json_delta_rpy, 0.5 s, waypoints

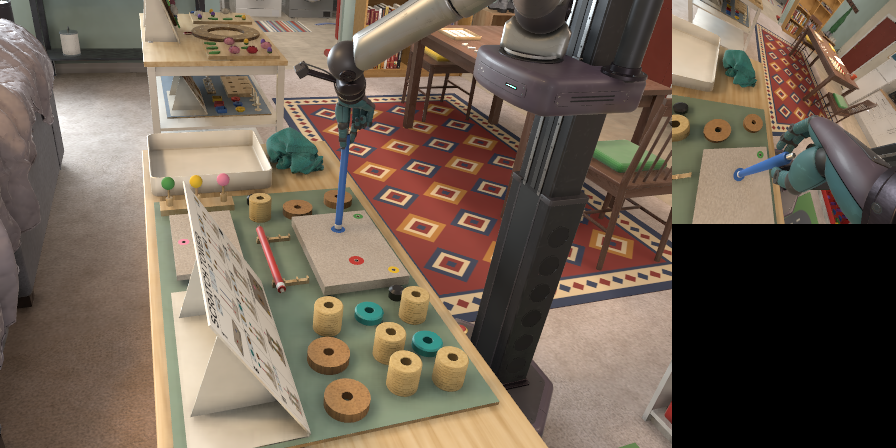R 454 -67 279, 0 1 -100, -56 -83 -1, 27, tips 15 26 124, 24 68 125, 6 68 125, -10 41 64, -22 40 58. Base. Camera 881 1063 773, -30 -81 -51, -95 31 8

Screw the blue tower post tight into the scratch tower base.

{"arm": {"position": {"x": -0.4, "y": -0.4, "z": 0.5}, "rotation": {"roll": -0.3, "pitch": 0.5, "yaw": 73.0}, "thumb": {"thumb_x": -0.4, "thumb_y": -0.8, "thumb_z": 0.0}, "index": {"index_x": 0.0, "index_y": 0.1, "index_z": 0.0}, "middle": {"middle_x": 0.0, "middle_y": 0.0, "middle_z": -0.8}, "ring": {"ring_x": 0.0, "ring_y": 0.1, "ring_z": 1.8}, "little": {"little_x": 1.1, "little_y": -0.1, "little_z": 1.3}}, "base": {"forward": -0.1, "left": 0.0, "turn_left": 0.0}}
